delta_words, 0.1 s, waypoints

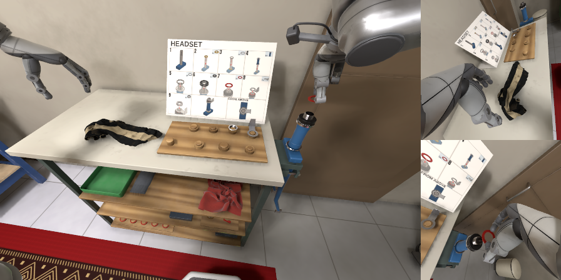R 280 196 384, 17 98 -9, 43 0 90, 17, tips 16 27 122, 18 72 124, 7 48 68, -11 46 61. L -434 213 457, 0 100 0, -82 0 -57, 81, tips 11 -2 134, 25 -100 136, 7 -100 135, -11 -100 131. Base. Head 5 42. Camera 390, 0 67 74, 100 0 0

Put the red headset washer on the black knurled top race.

R down 23 away 1 tipaway 0 close 16t501511497i502490496m500500500r500500500 L right 0 tipaway 0 close 1t500501500i500500500m500500500r500500500 B500500500 E502498
